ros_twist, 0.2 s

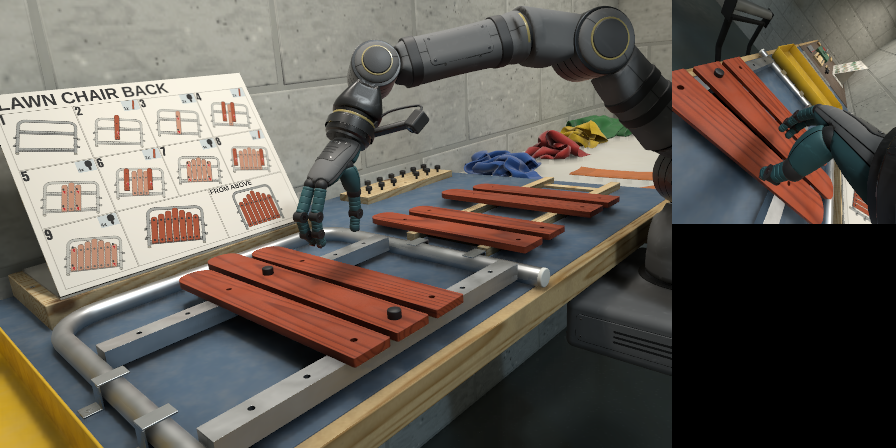R 328 494 95, 0 0 -100, -3 100 0, 54, tips 12 6 105, 20 72 105, 5 72 105. Base. Camera -168 924 289, 73 -63 -27, -67 -73 -10

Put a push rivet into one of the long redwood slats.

twist: {linear: {x: 0.020, y: -0.035, z: 0.012}, angular: {x: -0.01, y: 0.00, z: -0.09}}
gripper: {position: 0.041}
thumb: {thumb_x: 0.005, thumb_y: 0.048, thumb_z: 0.000}
index: {index_x: 0.000, index_y: -0.026, index_z: 0.000}
middle: {middle_x: 0.000, middle_y: -0.022, middle_z: 0.000}
cmd_vel: {linear: {x: 0.000, y: 0.000}, angular: {z: 0.00}}
